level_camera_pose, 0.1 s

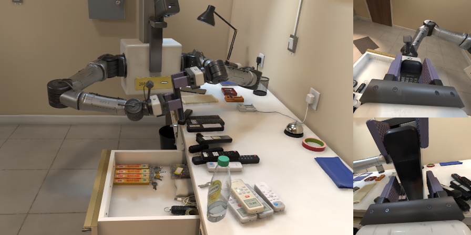R 21 463 1194, 96 -21 20, 20 0 -98, 62. L 15 379 1192, -96 21 -20, -20 0 98, 46. Camera 793, 2 41 91, 100 -5 0
R505616549596479520520500402062 L504595548404521480480500598046

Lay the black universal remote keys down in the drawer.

R506616549596479520520500402062 L504595548404521480480500598036
